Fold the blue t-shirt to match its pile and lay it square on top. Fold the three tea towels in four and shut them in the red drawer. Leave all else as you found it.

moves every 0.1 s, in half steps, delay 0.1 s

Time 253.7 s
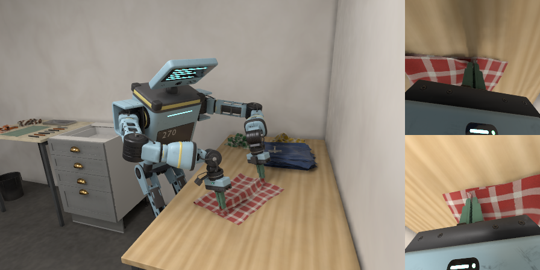C517 R512654487520596479434528569003e426583488 L567654551520596480566472430002e574583637

R488506512483500484500 L486506516483500484500
R488506512483500484500 L486504516482500483500
R488506512483500484500 L486506516484500482500
R488504512484500486500 L487506513485500483500
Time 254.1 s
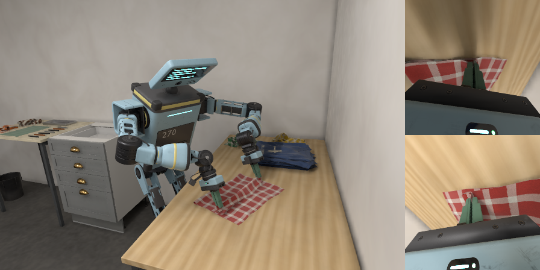C517 R510655490531589467438545565003e421585487 L564655554531589467562455435002e575585642

R493502507489500490500 L491504508490500492500
hold
hold
hold
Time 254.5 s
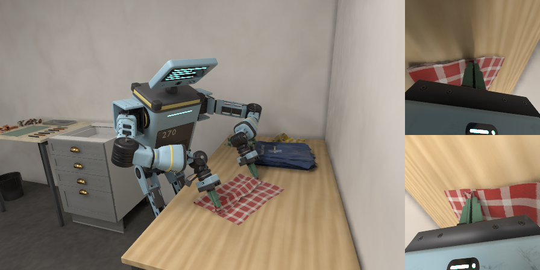C517 R508655491536585462441552562003e419586487 L562655556536585462559448438002e575587644

R500490500494500494500 L500484500494500494500
R502478499488500488500 L500470500487500487500
R501476497484500486500 L500468500486500485500
R501480497484500486500 L502472499487500487500
